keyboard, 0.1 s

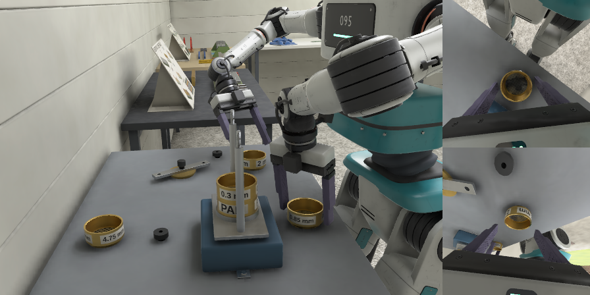R 74 403 1154, 34 77 -54, 84 1 54, 102. L 172 447 821, 12 98 13, 74 0 -67, 102. Base. Camera 473, -1 34 94, 100 4 0

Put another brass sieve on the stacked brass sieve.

L> x40
